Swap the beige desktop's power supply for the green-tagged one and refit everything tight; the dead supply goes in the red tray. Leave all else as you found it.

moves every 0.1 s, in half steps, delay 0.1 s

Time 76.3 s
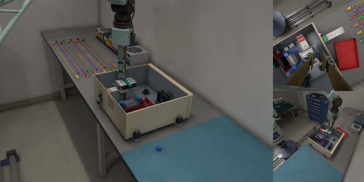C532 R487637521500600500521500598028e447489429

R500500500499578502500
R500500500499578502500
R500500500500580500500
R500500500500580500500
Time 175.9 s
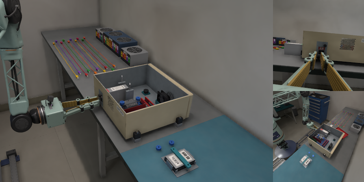C532 R454667492587501550549512414019e379550466

R506504496569502539500
R504504495569500539500
R503504497551500531490
R502502501500500500500
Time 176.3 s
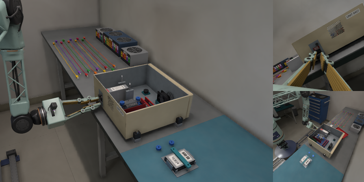C532 R455668491587500549537566435019e380550467

R499496504452500473500
R496498505431500461500
R496498505429500460500
R496500505429500460500
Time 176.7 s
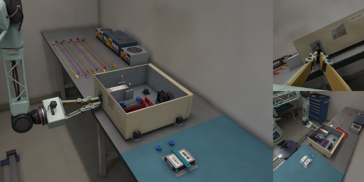C532 R455667492587501549543547423013e380550466

R496500505429498460492
R494502504429498460500
R494502504429498460500
R492504504429498460500
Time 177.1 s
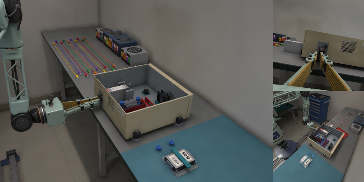C532 R454667493587501549549489413013e379549466

R491504501429498460500
R491506501427498460500
R490506499438500465500
R492504497464500481500
